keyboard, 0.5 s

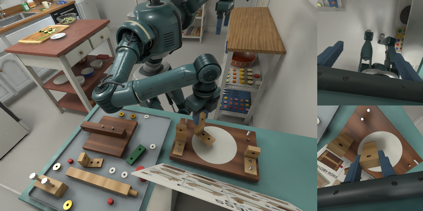R 107 451 372, 1 100 1, 80 -2 60, 35. L 296 327 862, 0 100 0, -55 0 -83, 110. Base. Camera 613, -7 70 71, 100 10 0

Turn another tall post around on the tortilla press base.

R> a9 r2 w6 q19 x35
